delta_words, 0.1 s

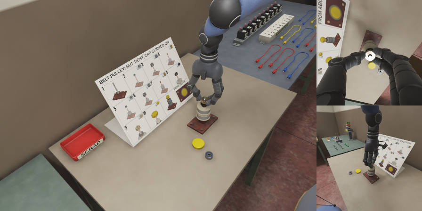R 142 603 690, -1 100 0, 91 1 -42, 19, tips 0 -21 176, 15 19 178, -15 21 178. Base. Camera 743, -5 67 74, 100 7 0

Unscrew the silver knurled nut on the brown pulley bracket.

R right 1 near 2 ccw 25 close 15t500515494i500488495m500490496 B500500500
